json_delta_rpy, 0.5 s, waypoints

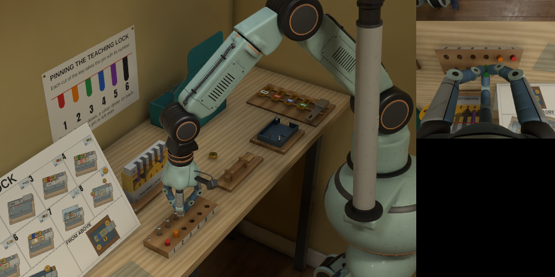R 281 437 84, 0 0 -100, 48 88 0, 5, tips 0 -10 145, 10 5 145, -9 5 145. Base. Camera -445 1345 1101, 48 -67 -57, -81 -58 0

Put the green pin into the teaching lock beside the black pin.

{"arm": {"position": {"x": 81.5, "y": -38.2, "z": 60.9}, "rotation": {"roll": -0.1, "pitch": 0.1, "yaw": 0.0}, "grip": 0.16, "thumb": {"thumb_x": 0.0, "thumb_y": 22.6, "thumb_z": -14.9}, "index": {"index_x": -30.0, "index_y": -16.0, "index_z": -25.0}, "middle": {"middle_x": 28.8, "middle_y": -16.0, "middle_z": -23.9}}}
